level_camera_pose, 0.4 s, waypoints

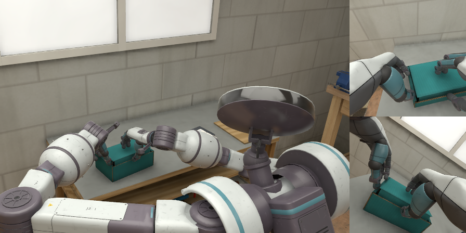R -146 860 1366, -28 91 31, -58 -42 69, 54, tips 21 21 153, 30 96 155, 6 95 154. L -257 868 1315, 32 91 28, 72 -4 -69, 51, tips 21 -22 153, 30 -94 155, 6 -94 155. Base. Camera 1784, 2 45 89, 100 -5 0
R463715592472591531442458569054t500500500i500500500m500500500 L436717579532591528572496431051t500500500i500500500m500500500 B500500500

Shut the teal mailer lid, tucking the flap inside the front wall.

R462715594472591531441458570054t501500500i499499499m500499500 L436719579530591528573497431054t495503500
